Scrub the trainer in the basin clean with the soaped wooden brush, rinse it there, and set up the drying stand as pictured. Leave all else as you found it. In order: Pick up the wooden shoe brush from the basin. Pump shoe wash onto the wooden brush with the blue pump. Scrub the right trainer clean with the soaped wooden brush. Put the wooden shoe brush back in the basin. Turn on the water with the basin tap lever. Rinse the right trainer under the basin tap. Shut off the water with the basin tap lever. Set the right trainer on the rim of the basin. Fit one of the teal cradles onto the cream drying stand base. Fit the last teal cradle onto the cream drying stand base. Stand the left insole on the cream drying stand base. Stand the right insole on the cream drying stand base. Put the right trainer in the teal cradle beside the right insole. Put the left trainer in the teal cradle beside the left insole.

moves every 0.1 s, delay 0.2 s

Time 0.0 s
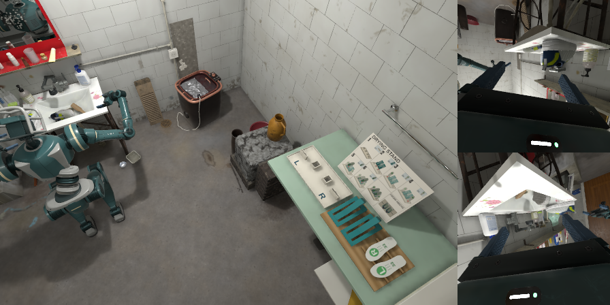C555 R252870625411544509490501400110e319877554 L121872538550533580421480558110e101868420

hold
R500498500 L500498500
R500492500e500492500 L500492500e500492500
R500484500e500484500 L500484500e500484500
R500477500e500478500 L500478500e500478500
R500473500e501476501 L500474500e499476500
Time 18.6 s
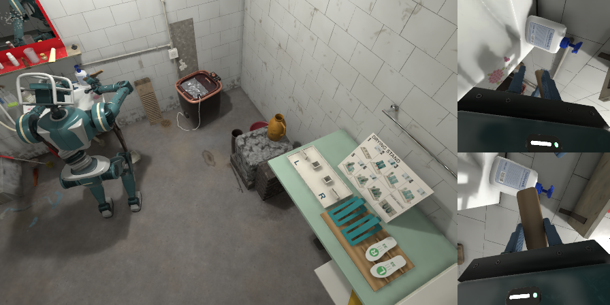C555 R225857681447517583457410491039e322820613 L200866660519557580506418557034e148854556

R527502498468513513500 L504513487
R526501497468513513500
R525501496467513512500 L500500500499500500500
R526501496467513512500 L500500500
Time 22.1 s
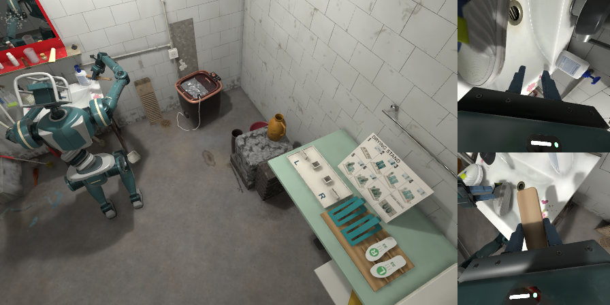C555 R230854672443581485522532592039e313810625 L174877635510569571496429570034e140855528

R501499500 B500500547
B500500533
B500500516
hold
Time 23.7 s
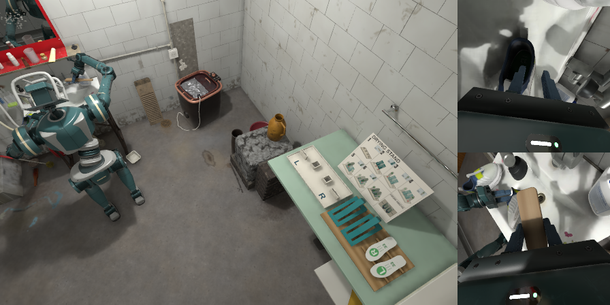C555 R198854664447581474502532595039e289810634 L150899624494561579482421559034e147865506

Le502500505
hold
hold
hold
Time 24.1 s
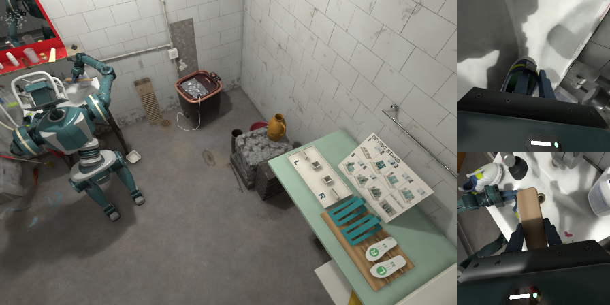C555 R198854664447581474502532595039e289810634 L149903630494560580481421558016e149865511

hold
hold
hold
L500503499499501503500
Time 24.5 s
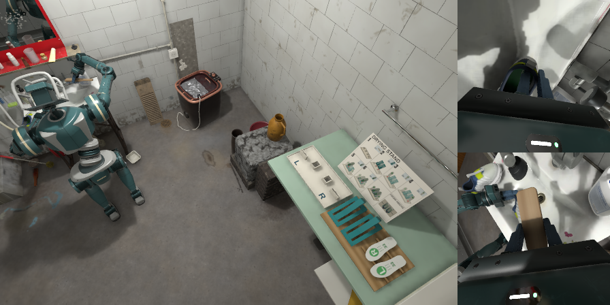C555 R198854664447581474502532595039e289810634 L149902630494560580479421558015e149865511

R501500500 L500500499
L500486498
R501501500 L502470499500501503500
R501500500500501500500 L509460501503499505500
R501500500 L517461503506497509500e503502503
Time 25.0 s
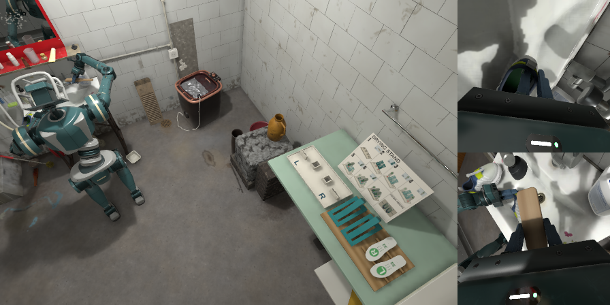C555 R198854664447581474502532595039e289810635 L149896630492559580480420557013e149864511

R501500500 L527466506510493513500
L534469508514490516500
R501500500 L539473509517488518500
L539479508517486519500e545523515
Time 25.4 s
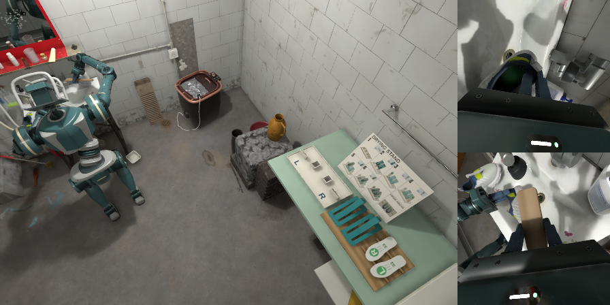C555 R199854664447581474503532595039e290811635 L159882632474545585490411544008e156870514

L535487506514489515500e537514514
L524499505508494508500e523508508
L514508504503499501500
hold
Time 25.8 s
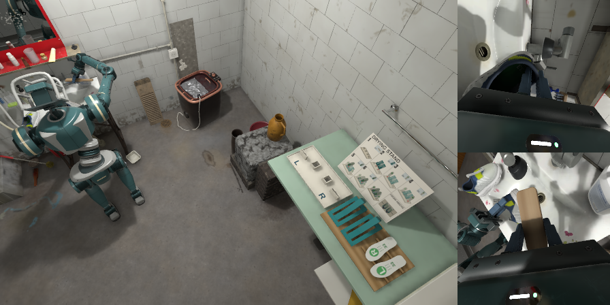C555 R199854664447581475503532595039e290810635 L170873634452520585506404526011e170876519

hold
R500501501 L508513502
hold
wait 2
R501501503
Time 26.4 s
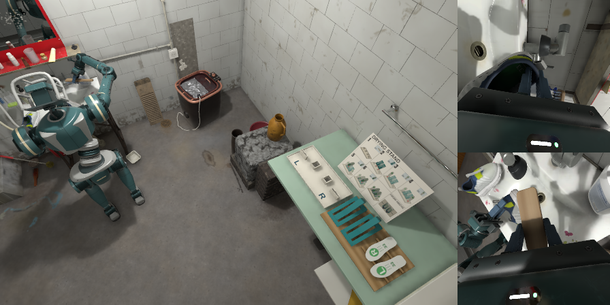C555 R199854664447581475503532595039e290811635 L170872634452519586506403525011e170876519

hold
hold
hold
L501505504497502490500
L496498505495504483500
